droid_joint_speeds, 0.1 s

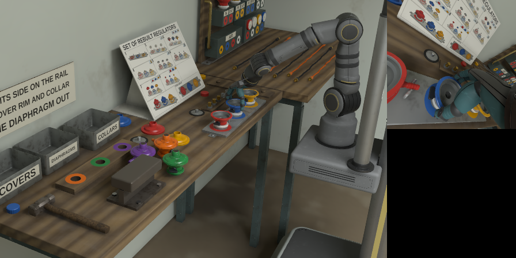R joints 31 -4 52 127 -41 39 82, 431 72 52, -1 2 -100, 85 -52 -2, 65, tips 13 1 104, 20 81 105, 5 77 106. Torso joints 405. Base. Camera -238 1887 850, 38 -82 -42, -90 -44 4

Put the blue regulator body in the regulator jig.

[0.00, 0.00, 0.00, 0.00, 0.00, 0.00, 0.00, 0.38, 0.000, 0.000, 0.000, 0.000, 0.000, 0.000, 0.000, 0.000, 0.000, 0.000, 0.000, 0.000, 0.00]
